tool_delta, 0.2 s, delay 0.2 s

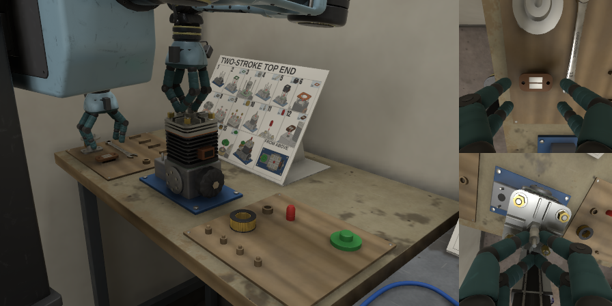R -94 205 865, -4 100 -8, 87 0 -49, 8, tips 18 -13 131, 19 11 131, -19 3 131, -19 -7 131. L -341 349 1066, 0 100 0, 76 0 65, 64, tips 18 40 131, 19 -40 131, -19 -40 131, -19 40 131. Base. Camera 412, 0 34 94, 100 0 0

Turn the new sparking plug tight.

R511483500511500623492t500513495i500478489m500480488r500520489 L500501500500500500501t500500500i500500500m500500500r500500500 B500500500
